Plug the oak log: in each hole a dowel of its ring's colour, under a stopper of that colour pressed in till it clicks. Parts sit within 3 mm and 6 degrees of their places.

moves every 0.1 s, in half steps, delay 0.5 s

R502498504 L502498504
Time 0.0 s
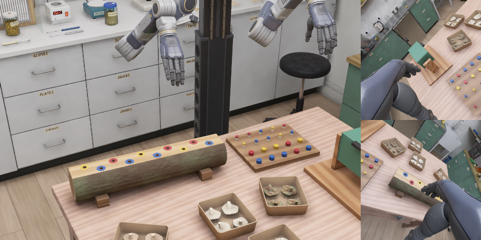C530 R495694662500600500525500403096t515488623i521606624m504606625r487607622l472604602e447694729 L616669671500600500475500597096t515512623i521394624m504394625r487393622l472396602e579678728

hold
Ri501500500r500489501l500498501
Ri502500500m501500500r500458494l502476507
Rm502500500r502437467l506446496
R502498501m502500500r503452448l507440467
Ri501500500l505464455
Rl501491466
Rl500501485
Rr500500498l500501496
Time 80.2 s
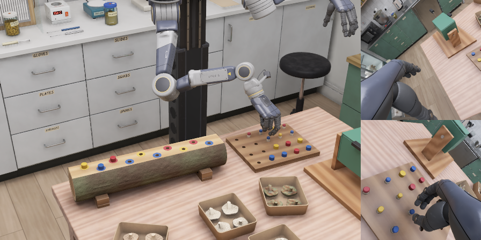C530 R579747655500600500571500430015t515531625i524562625m507562625r490540566l478539560e484715681 L645669710500600500453500588096t515512623i521394624m504394625r487393622l472396602e571644707

Rt500504498i500498499m500498499
Rt501508497i499498498m499497498r500501498l501501498
Rt501507497r500500497
Rt500505498m500498498r500500497l501500497
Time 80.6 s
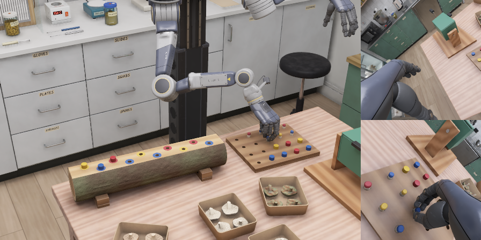C530 R579754655500600500571500430006t515536625i524557626m507558626r490540566l478539560e483717684 L645669710500600500453500588096t515512623i521394624m504394625r487393622l472396602e571644707

R499492502r500500497l500500498e501492490
R499478502m500498499l500500498
R499456502r500501498l500501498
R496434502m500497499r500501498
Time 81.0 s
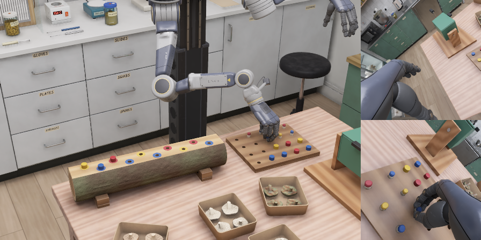C530 R579754655500600500571500430004t515538624i524557625m506557625r490540564l479540558e483718684 L645669710500600500453500588096t515512623i521394624m504394625r487393622l472396602e571644707

R482418493500502500500l500501498
R462416483500504500500r500501499e488472471
R441424470500506500500t500505499r500501499
R425436462500508500500t501506498i499497499r500501499
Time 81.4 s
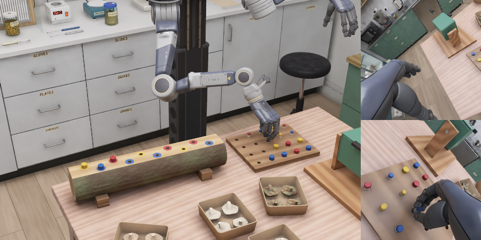C530 R579749655500600500571500430004t515538624i524557625m506557625r490540561l479540555e484716681 L645669710500600500453500588096t515512623i521394624m504394625r487393622l472396602e571644707

R416450457502512501500r500501499l500500499
R411462453502516501500r500501499
R408470453500518500500r500500499e448494505
R408476453500520500500
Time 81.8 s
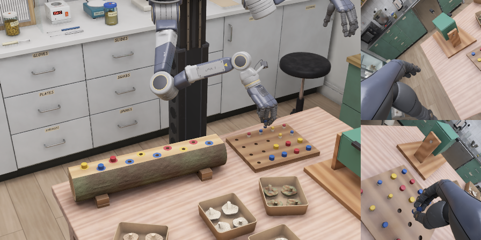C530 R572732651500600500569499428004t515537624i524556625m506557625r490542559l478541554e480711676 L645669710500600500453500588096t515512623i521394624m504394625r487393622l472396602e571644707

R408478453499522502500
R408482453499522502500
R407486452500524500500e459496515
R407488452502524501500e460494513
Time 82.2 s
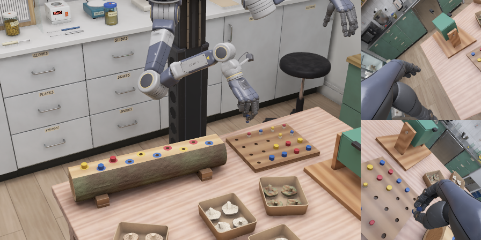C530 R552723640501600500560500420004t515538624i524557625m506557625r490542558l478541553e469710677 L644669710500600500453500588096t515512623i521394624m504394625r487393622l472396602e571644707

R407490452499524502500e465494513
R407492452500526500500e468496512
R407492452500526500500e471494512
R407494452499524502500e474492509
